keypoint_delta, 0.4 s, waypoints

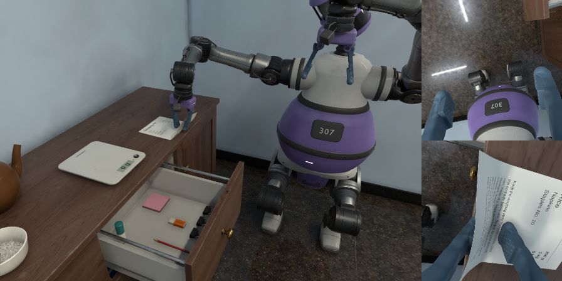R -110 503 936, -10 99 5, -91 -11 40, 20. L 313 243 729, 0 100 0, -93 0 37, 100. Camera 753, 0 52 85, 100 0 0

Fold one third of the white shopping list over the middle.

R490501504564512470421486537 L500500500
